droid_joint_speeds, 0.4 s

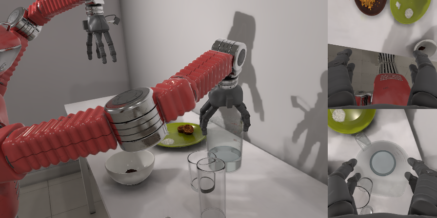R joints 123 44 -95 63 -70 88 -129, 700 -330 139, 16 27 -95, 86 -51 0, 108, tips 19 -63 148, 18 62 148, -18 61 148, -18 -60 148. L joints 158 20 -108 77 -43 104 -36, 504 94 340, 0 0 -100, 0 -100 0, 126, tips 18 74 147, 18 -74 147, -18 -74 147, -18 74 147. Torso joints 210. Camera 127 -946 483, 49 81 -32, 84 -53 -8

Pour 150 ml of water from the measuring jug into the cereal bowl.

[-0.01, 0.00, 0.00, 0.00, 0.00, -0.01, 0.00, 0.14, 0.001, -0.057, -0.005, 0.000, 0.088, -0.001, 0.000, 0.090, -0.002, 0.000, -0.086, -0.001, 0.00, 0.00, 0.00, 0.00, 0.00, 0.00, 0.00, 0.00, 0.000, 0.000, 0.000, 0.000, 0.000, 0.000, 0.000, 0.000, 0.000, 0.000, 0.000, 0.000, 0.000]
